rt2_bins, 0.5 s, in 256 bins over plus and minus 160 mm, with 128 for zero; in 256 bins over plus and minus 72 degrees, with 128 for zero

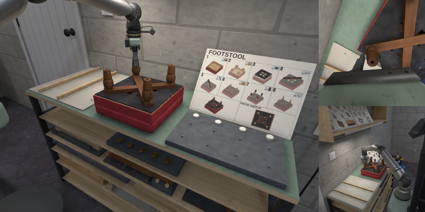R 632 -322 186, 0 -1 -100, -78 -63 0, 43. Base. Camera -89 -864 457, 75 42 -51, 49 -87 2

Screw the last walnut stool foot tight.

0 128 128 128 129 128 230 156 128 128 128
